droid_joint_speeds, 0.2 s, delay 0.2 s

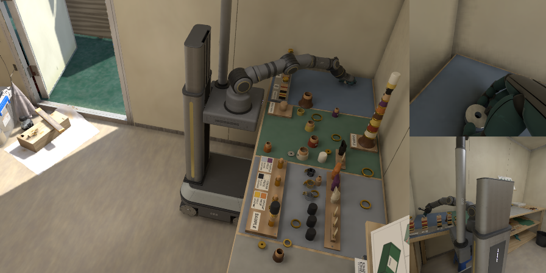R joints -29 72 19 42 -51 28 85, 628 413 -1, 8 47 -88, 99 -17 0, 17, tips 14 17 91, 14 57 92, 5 37 62. Torso joints 459. Base. Camera 268 -1530 1318, -18 69 -70, 97 25 1

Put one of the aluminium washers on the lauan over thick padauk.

[0.05, -0.31, 0.05, 0.22, 0.07, 0.11, -0.06, 0.84, 0.000, -0.007, -0.002, -0.003, 0.009, 0.003, 0.000, 0.000, -0.005, 0.000, 0.000, 0.000, 0.00]
